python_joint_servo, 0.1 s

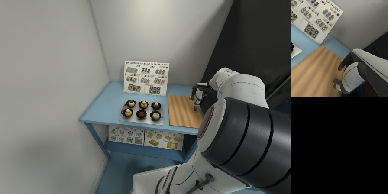R joints 45 -4 111 12 50 -55, 491 -308 964, 0 1 -100, 96 -28 -1, 24, tips 21 34 177, 22 98 178, 9 62 106, -14 57 94, -31 55 84. Torso joints 363. Base. Head -10 39. Camera 25 140 1441, 76 -13 -63, -17 -98 0
arm.servo_j([0.779, -0.067, 1.935, 0.213, 0.874, -0.965])
arm.gripper.move(0.024)
arm.move_thumb(0.021, 0.034, 0.177)
arm.move_index(0.022, 0.098, 0.178)
arm.move_middle(0.009, 0.062, 0.106)
arm.move_ring(-0.014, 0.057, 0.094)
arm.move_little(-0.031, 0.055, 0.084)
torso.move(0.363)
base.move(0.000, 0.000, 0.000)
head.move(-0.175, 0.681)

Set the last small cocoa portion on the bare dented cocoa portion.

arm.servo_j([0.816, -0.027, 1.896, 0.217, 0.875, -0.986])
arm.move_thumb(0.022, 0.035, 0.176)
arm.move_middle(0.009, 0.062, 0.105)
arm.move_little(-0.030, 0.056, 0.084)
